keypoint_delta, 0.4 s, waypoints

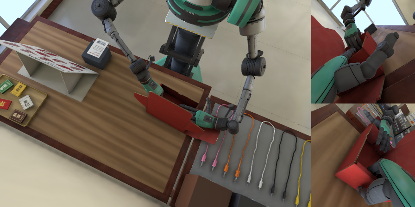R 24 941 373, -7 99 -15, 85 -2 -53, 3, tips 15 40 122, 20 58 124, 4 59 124, -12 61 121, -28 61 109. L 222 967 270, -42 89 17, 82 46 -34, 92, tips 117 -42 41, 28 -145 95, 4 -153 102, -17 -144 98, -37 -125 83. Base. Camera 975, 3 94 34, 100 -3 0

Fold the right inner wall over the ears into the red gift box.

R506512496494499505486501510t504534481i500482492m501490495r501498499l500496500 L500504499505503502497499504t500500499i499501502r500500500l495498496 B500500500
